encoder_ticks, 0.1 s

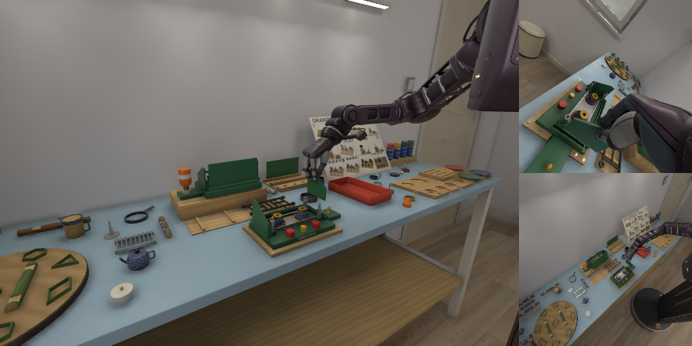R joints 35 52 -58 113 62 -48 -10, 428 -105 129, 4 5 -100, 51 86 7, 0, tips 13 34 104, 20 43 106, 5 44 105, -8 35 47, -18 35 43. Torso joints 753. Base. Camera 182 565 355, 52 -80 -29, -84 -55 -1
2446,2644,1393,3335,2757,1500,1936,0,13,34,104,20,43,106,5,44,105,-8,35,47,-18,35,43,753,0,0,2048

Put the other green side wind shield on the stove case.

2458,2631,1361,3328,2776,1515,1897,0,21,75,72,12,17,91,3,23,90,-8,35,47,-18,35,43,753,0,0,2048
